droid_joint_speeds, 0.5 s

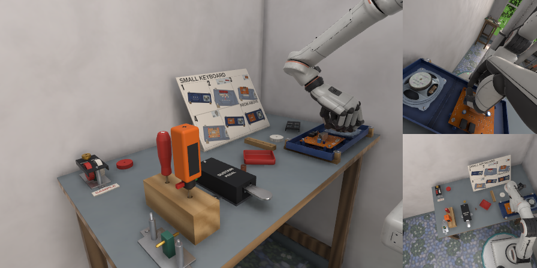R joints 4 19 106 -55 114 141, 434 -133 57, -2 -23 -97, -99 -11 4, 0, tips 24 54 155, 26 77 157, 9 64 89, -14 60 80, -31 60 72. Torso joints 441. Camera 55 762 364, 77 -55 -33, -59 -80 -4

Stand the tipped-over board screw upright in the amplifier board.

[0.18, 0.09, -0.17, -0.01, 0.26, -0.83, 1.00, 0.000, 0.000, 0.000, 0.000, 0.000, 0.000, 0.000, 0.000, 0.000, 0.000, 0.000, 0.000, 0.000, 0.000, 0.000, 0.000]
